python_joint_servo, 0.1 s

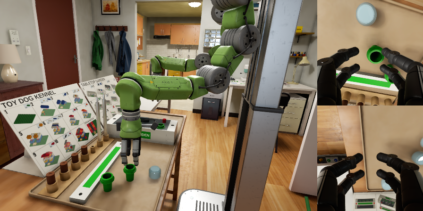R joints 12 -22 65 50 143 113 41, 457 -274 127, 0 0 -100, 0 100 0, 24, tips 18 -20 146, 18 20 147, -18 20 147, -18 -20 146. L joints 36 -21 44 70 39 -115 -73, 361 397 88, -1 -1 -100, -25 97 -1, 41, tips 19 28 146, 18 -28 146, -18 -28 146, -18 28 147. Torso joints 829. Base. Camera 140 927 453, 23 -93 -29, -97 -25 3
right.servo_j([0.203, -0.392, 1.132, 0.881, 2.493, 1.975, 0.722])
right.gripper.move(0.024)
right.move_thumb(0.018, -0.020, 0.146)
right.move_index(0.018, 0.020, 0.147)
right.move_middle(-0.018, 0.020, 0.147)
right.move_ring(-0.018, -0.020, 0.146)
left.servo_j([0.623, -0.366, 0.773, 1.222, 0.674, -2.010, -1.272])
left.gripper.move(0.041)
left.move_thumb(0.019, 0.028, 0.146)
left.move_index(0.018, -0.028, 0.146)
left.move_middle(-0.018, -0.028, 0.146)
left.move_ring(-0.018, 0.028, 0.147)
torso.move(0.829)
base.move(0.000, 0.000, 0.000)

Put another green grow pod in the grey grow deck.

right.servo_j([0.203, -0.393, 1.132, 0.881, 2.493, 1.975, 0.722])
right.move_thumb(0.018, -0.019, 0.147)
right.move_index(0.018, 0.019, 0.147)
right.move_ring(-0.018, -0.019, 0.146)
left.servo_j([0.654, -0.334, 0.758, 1.201, 0.663, -1.993, -1.304])
left.move_middle(-0.018, -0.029, 0.146)
left.move_ring(-0.018, 0.029, 0.146)
